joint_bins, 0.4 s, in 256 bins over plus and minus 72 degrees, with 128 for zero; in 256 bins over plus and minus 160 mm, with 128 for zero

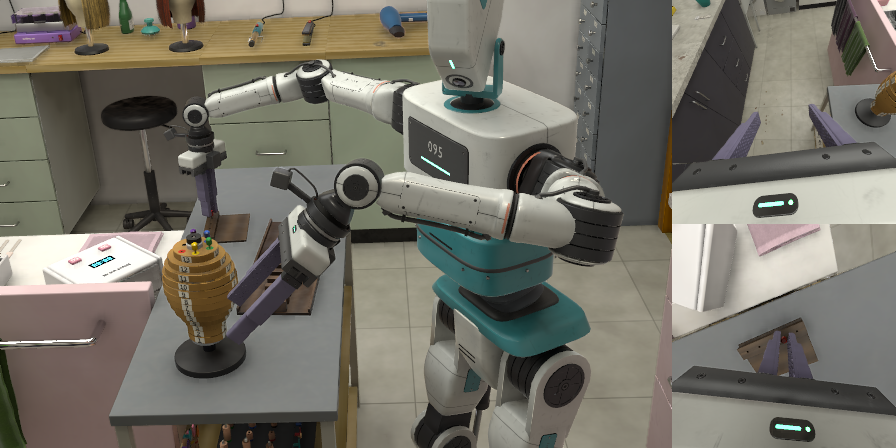R joints 96 78 -112 54 101 -77 32, 389 -685 45, 0 0 -100, -84 -54 0, 14. L joints 117 56 -101 95 -89 58 21, 632 252 325, 66 -25 -71, -36 -93 -1, 91. Torso joints 402. Base. Camera 946 1288 994, -37 -81 -45, -90 44 -6

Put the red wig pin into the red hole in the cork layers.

129 128 128 128 127 127 128 0 128 128 128 128 128 128 128 181 128 128 128 128
